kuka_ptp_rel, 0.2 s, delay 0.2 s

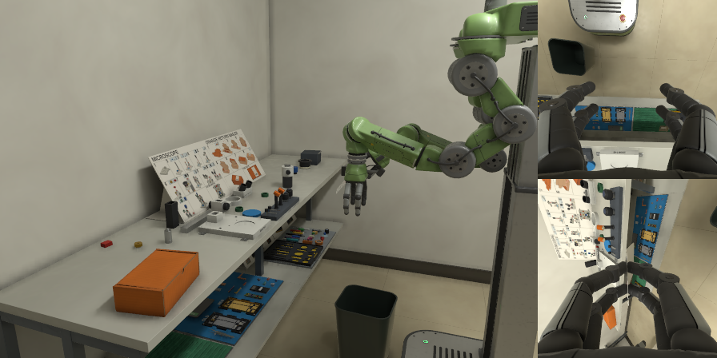R joints -15 -34 18 129 155 72 -14, 456 -116 188, 77 13 -62, -61 -10 -78, 0, tips 19 -5 145, 18 5 145, -18 5 145, -18 -5 145. L joints -6 -40 78 72 125 141 41, 400 166 146, 0 0 -100, 0 100 0, 90, tips 18 53 147, 18 -53 146, -18 -53 147, -18 53 146. Torso joints 744. Base. Camera 158 1520 596, 37 -90 -25, -93 -37 -2

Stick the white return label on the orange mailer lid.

R: PTP_REL {A1 -0.07, A2 -0.01, A3 0.00, A4 0.01, A5 -0.07, A6 0.01, A7 0.06}
L: GRIP(89.6)
SET_base({forward 36.2, left 46.7, turn_left 0.00})
